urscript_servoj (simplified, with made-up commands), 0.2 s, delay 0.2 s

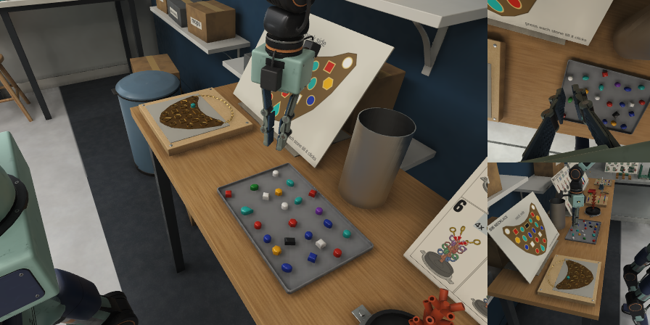R joints -12 36 -10 102 9 42 -28, 529 34 110, 1 0 -100, 41 -91 0, 17. Torso joints 400. Base. Camera 163 -380 489, 44 64 -63, 83 -56 2
servoj([-0.2048, 0.6315, -0.1806, 1.7810, 0.1647, 0.7379, -0.4875])
rq_move(223)
set_torso([0.400])
set_base([0.000, 0.000, 0.0000])

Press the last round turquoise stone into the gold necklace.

servoj([-0.0161, 0.6622, -0.1882, 1.7453, 0.1761, 0.7453, -0.6214])
set_base([0.000, 0.000, 0.0001])
